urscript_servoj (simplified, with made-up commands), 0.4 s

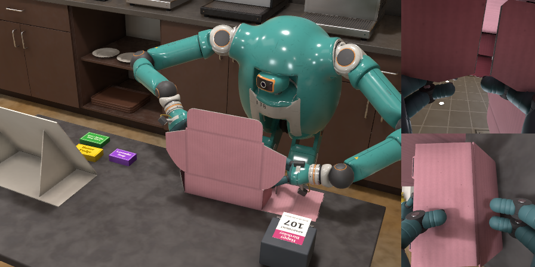R joints 54 72 -34 119 -105 37 -28, 535 -132 92, 48 67 -57, 7 -67 -74, 47, tips 0 -33 130, 12 32 131, -12 32 131. L joints 59 64 -47 90 -25 49 -1, 522 103 81, 8 -98 -18, 99 9 -9, 28, tips 0 23 129, 12 -22 131, -12 -22 131. Torso joints 401. Base. Camera 1756 504 910, -79 -39 -48, -45 89 1
right: servoj([0.9448, 1.2551, -0.6021, 2.0791, -1.8337, 0.6520, -0.4878])
right: rq_move(159)
right: set_thumb([0.000, -0.033, 0.130])
right: set_index([0.012, 0.032, 0.131])
right: set_middle([-0.012, 0.032, 0.131])
left: servoj([1.0372, 1.1193, -0.8275, 1.5771, -0.4324, 0.8478, -0.0097])
left: rq_move(199)
left: set_thumb([0.000, 0.023, 0.129])
left: set_index([0.012, -0.022, 0.131])
left: set_middle([-0.012, -0.022, 0.131])
set_torso([0.401])
set_base([0.000, 0.000, 0.0000])

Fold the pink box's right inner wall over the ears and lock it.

right: servoj([1.1054, 1.1227, -0.7048, 2.1352, -2.1292, 0.9370, -0.2806])
right: rq_move(163)
right: set_thumb([0.000, -0.032, 0.130])
right: set_index([0.012, 0.031, 0.131])
right: set_middle([-0.012, 0.031, 0.131])
left: servoj([1.0278, 1.1070, -0.8245, 1.5601, -0.4282, 0.8599, -0.0248])
left: rq_move(198)
left: set_thumb([0.000, 0.024, 0.130])
left: set_index([0.012, -0.021, 0.130])
set_base([0.000, 0.000, 0.0004])
